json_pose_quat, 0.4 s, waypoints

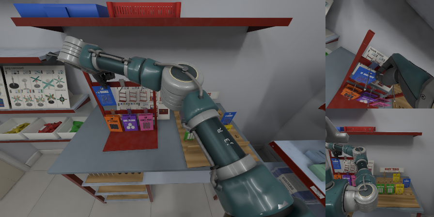R 671 189 380, 20 4 -98, 97 -17 19, 0, tips 15 39 125, 17 51 126, 7 44 64, -10 42 58, -22 41 52. Base. Camera 140 -14 627, 77 -12 -63, -16 -99 0
{"arm": {"position": [0.671, 0.189, 0.380], "rotation": [0.051, 0.758, 0.644, 0.090], "gripper": 0.000, "thumb": [0.015, 0.039, 0.125], "index": [0.017, 0.051, 0.126], "middle": [0.007, 0.044, 0.064], "ring": [-0.010, 0.042, 0.058], "little": [-0.022, 0.041, 0.052]}, "base": [0.000, 0.000, 0.000]}

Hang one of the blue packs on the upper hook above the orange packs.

{"arm": {"position": [0.670, 0.190, 0.381], "thumb": [0.017, 0.048, 0.122], "index": [0.018, 0.045, 0.124], "middle": [0.007, 0.045, 0.064], "ring": [-0.011, 0.043, 0.058], "little": [-0.021, 0.040, 0.053]}}
